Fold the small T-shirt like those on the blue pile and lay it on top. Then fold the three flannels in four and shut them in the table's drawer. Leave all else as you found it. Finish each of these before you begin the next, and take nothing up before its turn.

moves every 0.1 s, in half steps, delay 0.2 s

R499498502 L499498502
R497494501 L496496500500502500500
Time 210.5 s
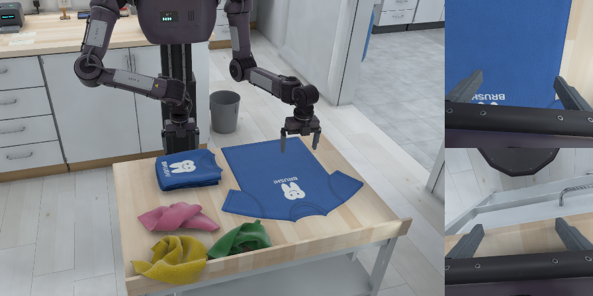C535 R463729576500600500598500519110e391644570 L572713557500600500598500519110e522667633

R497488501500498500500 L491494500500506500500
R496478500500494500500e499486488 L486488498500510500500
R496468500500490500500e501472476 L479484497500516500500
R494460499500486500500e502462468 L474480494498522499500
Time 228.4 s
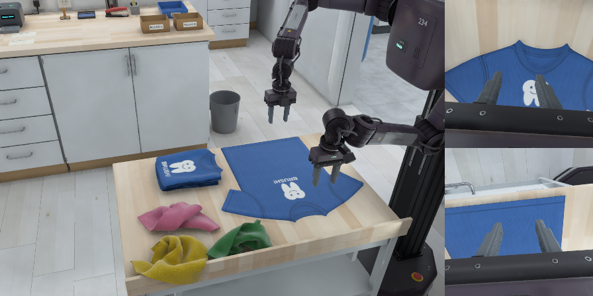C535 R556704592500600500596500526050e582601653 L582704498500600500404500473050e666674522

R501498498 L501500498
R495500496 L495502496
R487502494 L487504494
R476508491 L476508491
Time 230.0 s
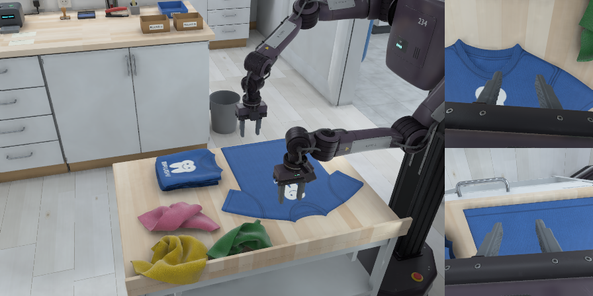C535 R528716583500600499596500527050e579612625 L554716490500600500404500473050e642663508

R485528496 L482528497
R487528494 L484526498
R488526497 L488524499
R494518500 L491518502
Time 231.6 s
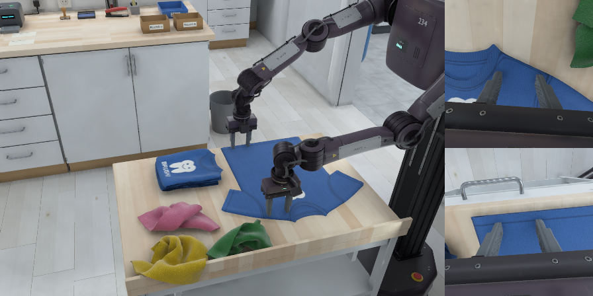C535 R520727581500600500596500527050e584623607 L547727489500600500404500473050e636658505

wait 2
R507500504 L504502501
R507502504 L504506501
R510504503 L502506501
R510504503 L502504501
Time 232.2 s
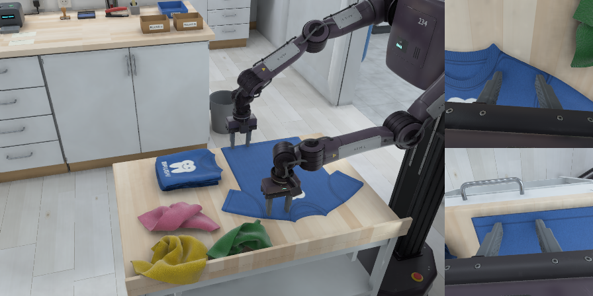C535 R520727581500600500596500527050e584624606 L547727489500600500404500473050e636658505

R510504503 L504504501
R507502504 L504506501
R508502502 L504508501
R508502502 L504510501
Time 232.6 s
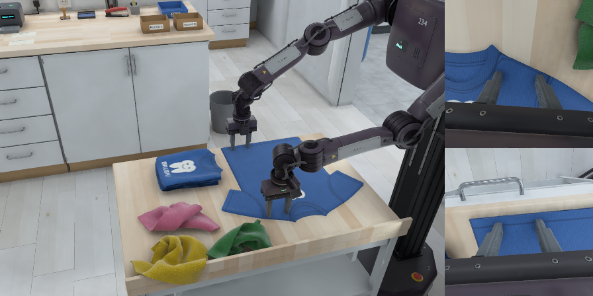C535 R520729581500600500596500527050e586626604 L547729489500600500404500473050e635657505

hold
R507504504
L504508501
hold
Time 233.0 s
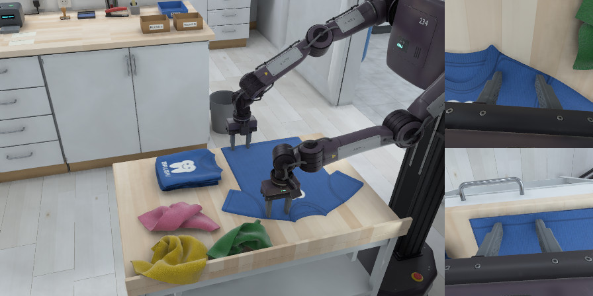C535 R520729581500600500596500527050e587627603 L547729489500600500404500473050e634656505

hold
R508504502500500500492 L504508501500500500492
hold
hold
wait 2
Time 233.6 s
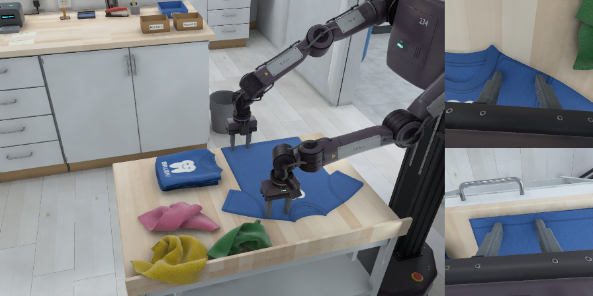C535 R520729581500600500596500527049e587627603 L547729489500600500404500473043e634656505

hold
R509504505500500500493 L504508501500500500492
hold
hold
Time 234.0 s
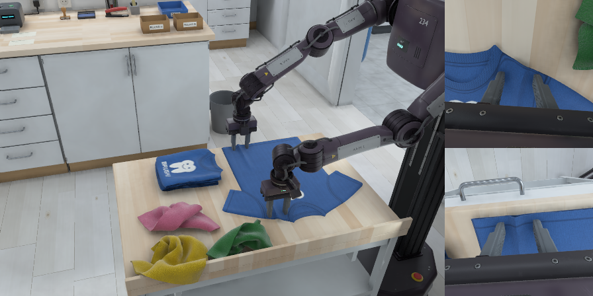C535 R520729581500600500596500527042e587627603 L547729489500600500404500473043e634656505

hold
R507504504500500500493 L506508502500500500493
hold
hold
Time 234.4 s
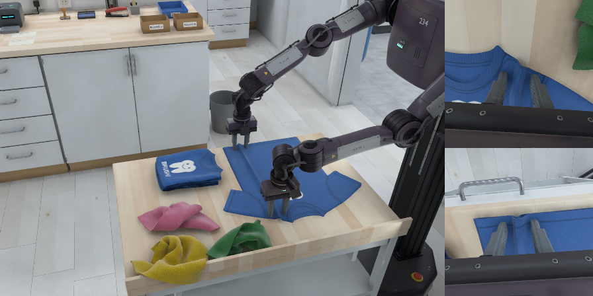C535 R520729581500600500596500527036e586627603 L547729489500600500404500473035e634656505

hold
R509506505500500500492 L506508502500500500493
hold
R509504505
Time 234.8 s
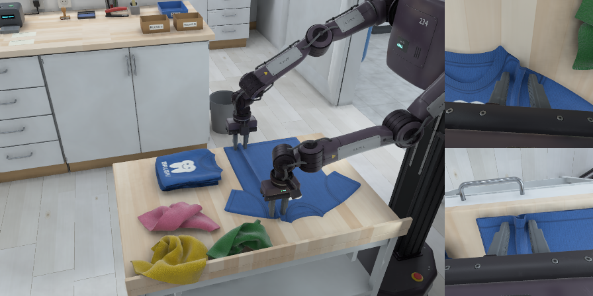C535 R520729581500600500596500527029e586627603 L547729489500600500404500473028e634656505

hold
R507504504501500498493 L504508501501500498493
hold
R510506503500500500500
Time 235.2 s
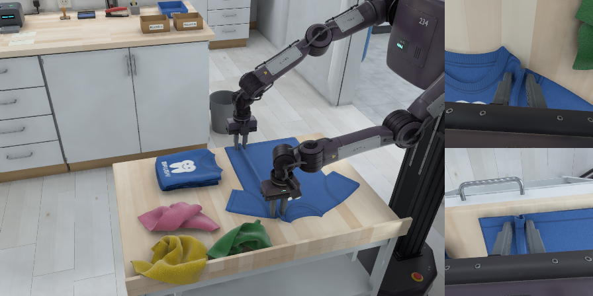C535 R520729581500600500596500527015e587627603 L547729489500600500404500473016e634656505

L506508502
R510504503500500500493 L506508502500500500493
R510504503500500500493 L506508502500500500493
hold
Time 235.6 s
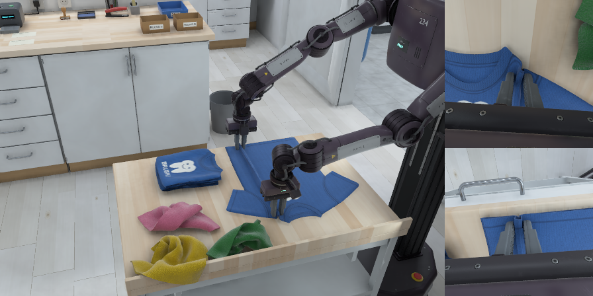C535 R520729581500600500596500527015e587627603 L547729489500600500404500473015e634656505

L506508502500500500495
hold
hold
hold
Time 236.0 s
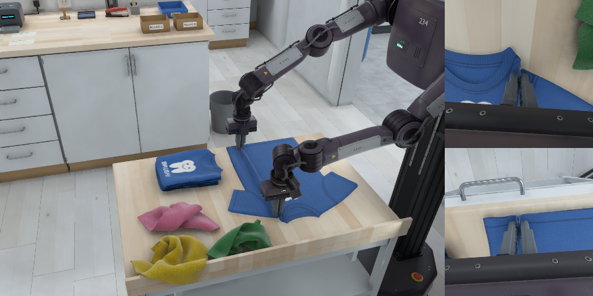C535 R520729581499600500596501527006e587627603 L547729489499600500404500473004e635657505

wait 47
R513504506 L508506502
R517502507 L510502503
R524500511501500498495 L516496502498498499500
R526490511500500500500e483492551 L520490503
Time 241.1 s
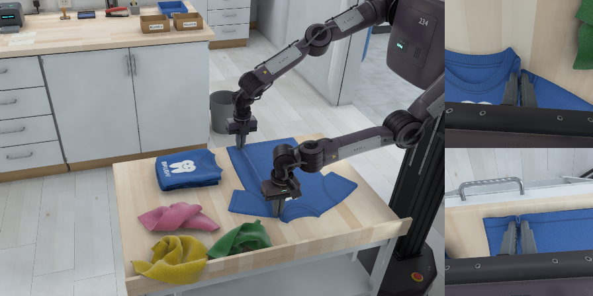C535 R521729581499600500596501527006e585626605 L547729489499600500404500473004e635657505

R526480511 L519484505
R526474511 L519480505499500502500
R524474509499500502500 L521478506
R525476507499500504500 L522478504499500502500
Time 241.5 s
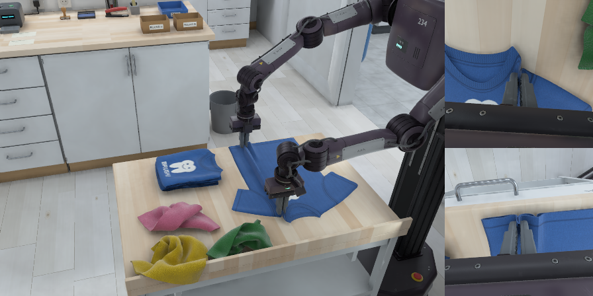C535 R525726582499600500596501527003e581622619 L551726490499600499404499472004e640662506

R525474507499500504500 L523476506499500504500
R526472510499500504500 L525472507498500506500
R528468510496500505500 L527470508498500506500
R531466509496500507500 L531468509498500506500
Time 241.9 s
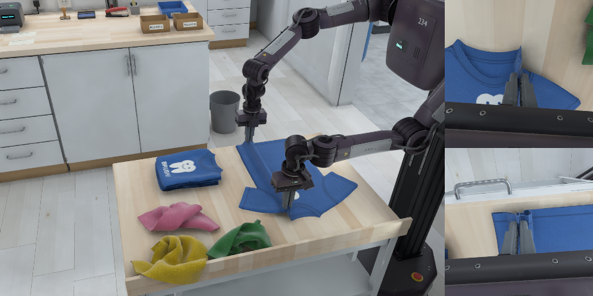C535 R529721584497600499596504527003e580619629 L555722491497600499404496472004e645665508

R533466509498500508500 L533466509498500508500
R535466510498500508500 L533464507497500510500
R535462510497500510500 L533464507497500510500
R533462509497500510500 L533464509498500508500
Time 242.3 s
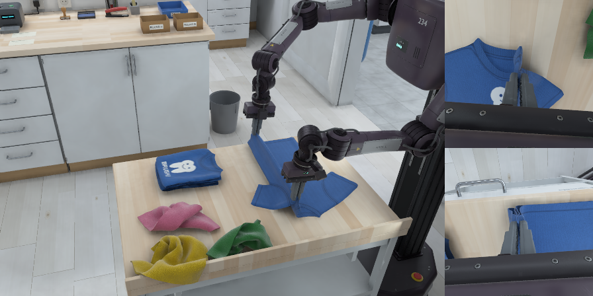C535 R536714586491600497596509527003e581615642 L561714493491600497404490473004e653669512

R534462512497500510500 L535462510497500510500
R534462512497500510500 L535462508497500510500
R533462509497500510500 L535464508497500510500
R533464509497500510500 L533464509497500510500
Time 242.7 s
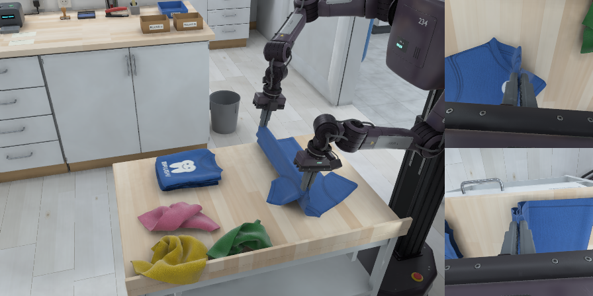C535 R544705588483598495595518527003e584611656 L569705495483598495405482473004e664673517

R533466509499500510500 L531466509497500510500
R531466509499500510500 L531468509498500508500
R527468508498500508500 L529468506498500508500
R525470507498500508500 L527470506497500510500
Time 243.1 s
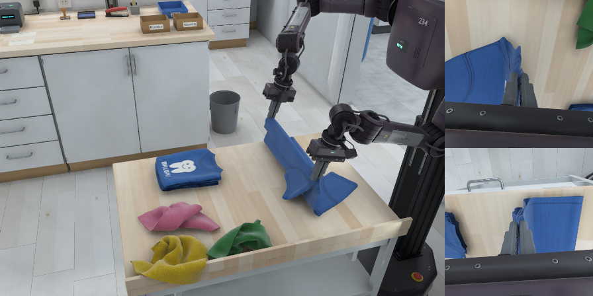C535 R550697590475597493593526526003e588609663 L576698497476597493407475473004e671675520

R524472505498500508500e508484517 L526474505498500508500
R522476504498500508500 L522478504498500506500
R517480505 L518480503498500506500
R515484504499500504500 L516484502
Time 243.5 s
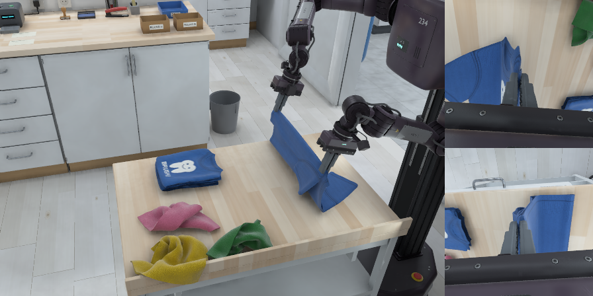C535 R554692591470595491592531526003e590607667 L580692498471595492408470474004e676675522

R512488503 L510488503499500504500
R508492502 L508494502
R504496499501500502500
L502498499
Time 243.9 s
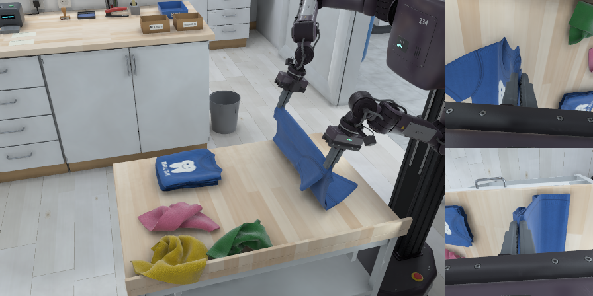C535 R557689592468594491591533525003e591605669 L583689499468594491409467474004e679676524

hold
hold
L502498499
hold
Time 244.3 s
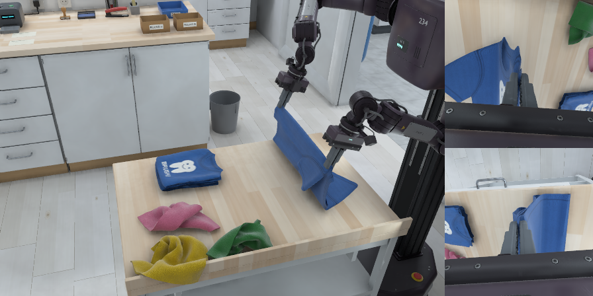C535 R557689592468594491591534526003e591605669 L583689499468594491409467474004e679676524

L503498497
hold
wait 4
Re502516501
Re505532504
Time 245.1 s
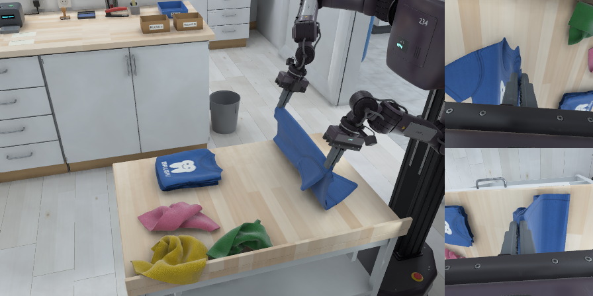C535 R557689592468594491591534526003e591605669 L583689499468594491409467474004e679676524

Re507540504
Re508544500
Re510548501
Re511546499
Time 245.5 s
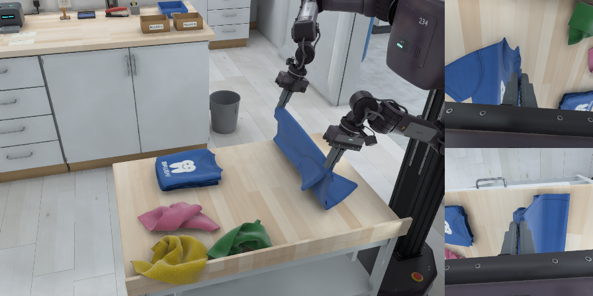C535 R557689592468594491591533526003e592611670 L583689499468594491409467474004e679676524

Re509542496
Re510542494
Re507532496
hold
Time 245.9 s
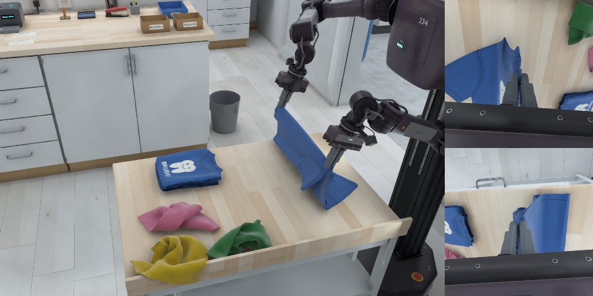C535 R557689592468594491591534526003e595623670 L583689499468594491409467474004e679676524

hold
hold
hold
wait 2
R500500500 L501500498
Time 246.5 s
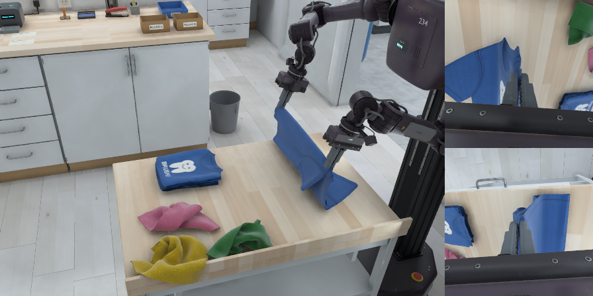C535 R557689592468594491591534526003e596624669 L583689499468594491409467474004e679676524

R499502498500500500500 L499504498
R495506496501500498500e493492496 L495506496499500498500
R491508495e490486493 L491508495
R485510494501500496500e489490489 L485512494501500496500
R483514493e489496487 L483516493503500497500
